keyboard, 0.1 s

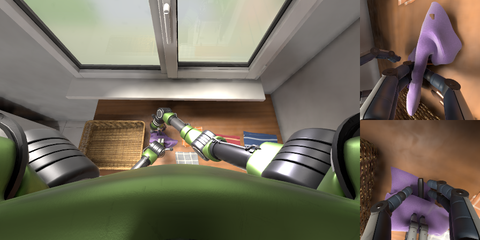R -156 967 292, 0 100 -2, 88 1 47, 29, tips 0 -24 146, 12 22 147, -12 23 147. L -129 969 207, 0 77 64, 0 64 -77, 0, tips 0 5 142, 12 -5 145, -12 -6 145. Base. Head 0 69. Camera 1016, 0 93 36, 100 0 0

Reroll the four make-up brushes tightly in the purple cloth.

R> d1 f2 s1
